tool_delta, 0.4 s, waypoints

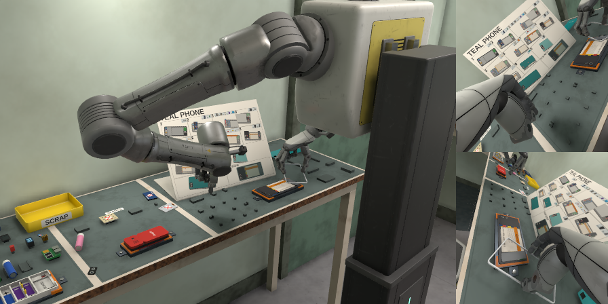R 254 647 1465, 1 100 -1, -100 1 -2, 56, tips 13 15 134, 26 86 135, 7 89 135, -11 46 60. L -43 600 1197, 0 100 0, 25 0 -97, 0, tips 23 -48 87, 19 -52 135, 6 -47 80, -11 -43 72. Base. Camera 697, 1 37 93, 100 -2 0

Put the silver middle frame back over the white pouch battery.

R540533499499500553486t501510499i499494500m500497499r500499501 L500500500t500500501i500499500m500500500r500500500 B500500500
